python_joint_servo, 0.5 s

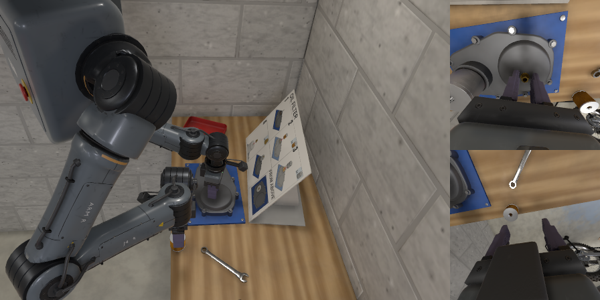R joints -47 10 -2 133 -48 -83 86, 136 -203 1001, 0 0 -100, -51 -86 0, 70. L joints 6 -9 -47 72 14 -83 165, 345 -82 913, 0 0 -100, -75 -66 0, 26. Torso joints 760. Base. Camera -156 -711 1879, 47 55 -69, 80 -59 7
right.servo_j([-0.829, 0.166, -0.029, 2.324, -0.830, -1.448, 1.507])
right.gripper.move(0.070)
left.servo_j([0.108, -0.164, -0.823, 1.256, 0.242, -1.448, 2.887])
left.gripper.move(0.026)
torso.move(0.760)
base.move(0.000, 0.000, 0.000)

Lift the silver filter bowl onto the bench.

left.servo_j([0.113, -0.107, -0.828, 1.463, 0.279, -1.618, 2.845])
left.gripper.move(0.066)
